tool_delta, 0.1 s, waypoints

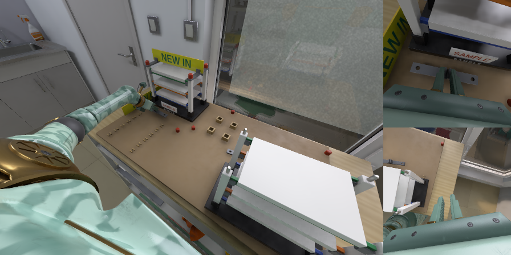R 486 207 6, 23 91 35, 97 -19 -15, 15. L -216 505 664, 37 77 53, 82 0 -58, 14. Base. Head 34 45. Camera 558, 0 71 71, 100 0 0

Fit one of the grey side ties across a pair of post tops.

R500500499501501501500 L511505485499500501486 B501500500
